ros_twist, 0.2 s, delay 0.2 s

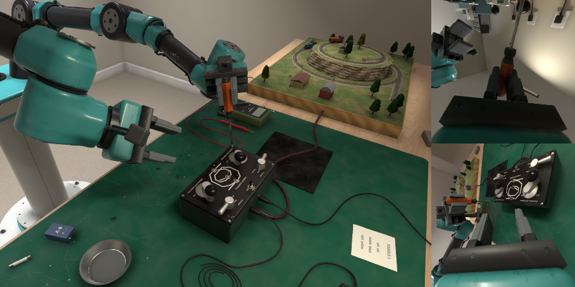R 927 -160 149, 56 66 -50, 25 -71 -66, 44. L 961 0 191, 48 -88 -2, 87 47 16, 17. Camera 1196 -489 465, -37 71 -60, 87 49 4

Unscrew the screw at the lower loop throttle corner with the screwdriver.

right_twist: {linear: {x: 0.000, y: 0.000, z: 0.000}, angular: {x: 0.00, y: 0.00, z: 0.00}}
right_gripper: {position: 0.044}
left_twist: {linear: {x: 0.001, y: -0.001, z: 0.003}, angular: {x: 0.00, y: -0.01, z: 0.06}}
left_gripper: {position: 0.000}
